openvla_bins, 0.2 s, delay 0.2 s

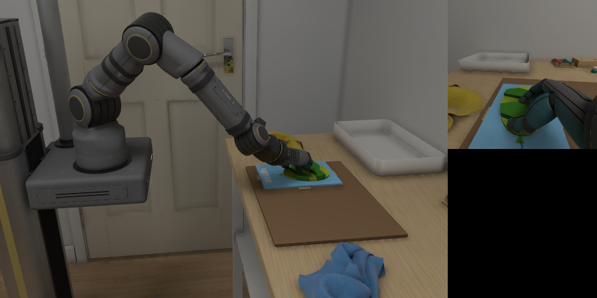R 194 48 1086, 13 41 90, 99 5 -16, 23, tips 13 14 104, 13 64 106, 5 36 62. Base. Camera 490, -1 -93 -37

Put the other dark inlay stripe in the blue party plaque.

121 108 114 128 128 128 75 128 128 128 128 128 128 128 128 128 128 128 128
